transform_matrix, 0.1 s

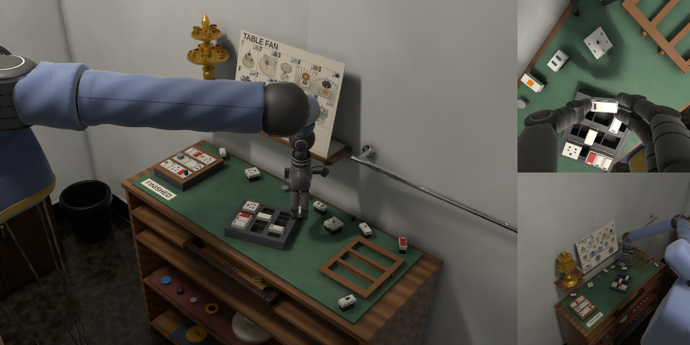R 783 -470 113, 3 2 -100, -80 -60 -4, 38, tips 0 -30 176, 15 30 178, -15 30 178. Base. Camera -388 -1335 1238, 62 55 -56, 66 -75 -1
matrix: 0.602 -0.798 0.034 0.783 -0.798 -0.602 0.020 -0.470 0.005 -0.039 -0.999 0.113; gripper: 0.038; thumb: 0.000 -0.030 0.176; index: 0.015 0.030 0.178; middle: -0.015 0.030 0.178
base: 0.000 0.000 0.000

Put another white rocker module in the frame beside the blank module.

matrix: 0.857 -0.514 0.015 0.778 -0.515 -0.857 0.033 -0.443 -0.004 -0.036 -0.999 0.115; gripper: 0.023; thumb: 0.000 -0.014 0.171; index: 0.015 0.017 0.174; middle: -0.015 0.017 0.174
